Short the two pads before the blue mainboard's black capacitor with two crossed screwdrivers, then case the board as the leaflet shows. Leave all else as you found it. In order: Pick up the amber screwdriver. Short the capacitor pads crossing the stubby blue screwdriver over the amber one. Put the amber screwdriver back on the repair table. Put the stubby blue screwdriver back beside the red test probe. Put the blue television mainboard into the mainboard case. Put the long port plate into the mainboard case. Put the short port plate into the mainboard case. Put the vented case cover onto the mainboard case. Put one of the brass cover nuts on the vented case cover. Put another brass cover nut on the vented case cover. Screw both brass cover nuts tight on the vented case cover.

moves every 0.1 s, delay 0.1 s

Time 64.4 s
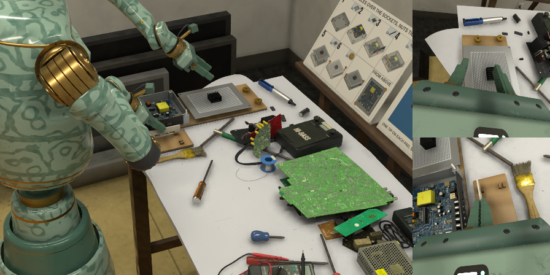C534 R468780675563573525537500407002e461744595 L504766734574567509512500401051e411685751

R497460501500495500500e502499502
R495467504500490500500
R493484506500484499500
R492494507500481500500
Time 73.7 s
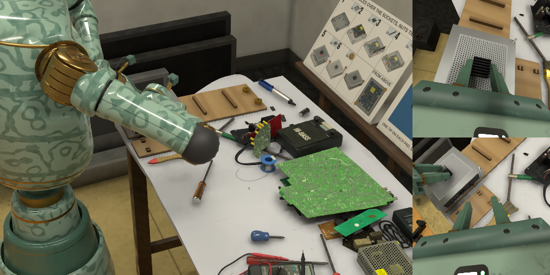C534 R476762661516570570598500478040e496711557 L458775703569567527537500407037e399706750

hold
L504491501
L514476503
L528475506500500499500e513481503
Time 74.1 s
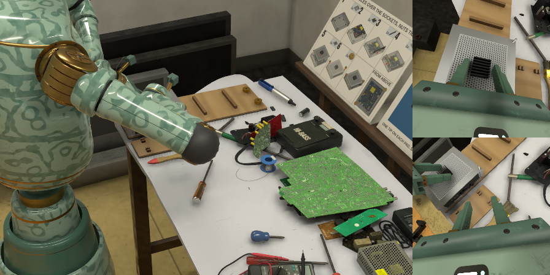C534 R476762661516570570598500478040e496711557 L459775704569567527537500407047e399706750

L542489509501500499500e522484498
L552501512501500499497e527490492
L554504512500500499500e527493490
L553505512500500498500e527494488
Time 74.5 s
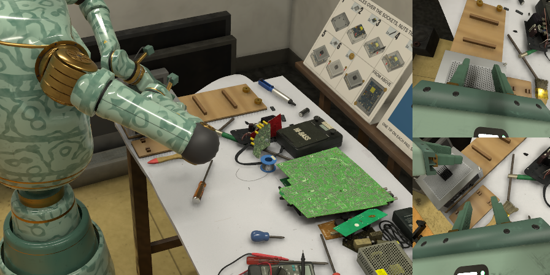C534 R476762661516570570598500478040e496711557 L475769708570566528537500407044e407699749

L553504512
L553504511501501499500
L554505511501501498500
L553505512501500498497
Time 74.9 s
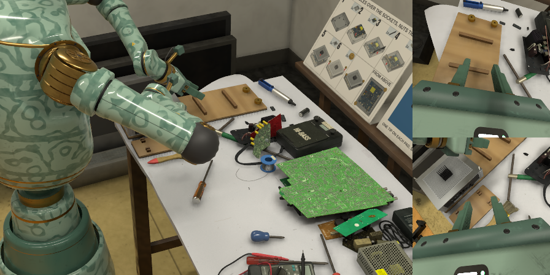C534 R476762661516570570598500478040e496711557 L498772713571564528537500407044e419697743

L553505512
L553505512500500499500
L553506512500501498500e529504468
L551506511
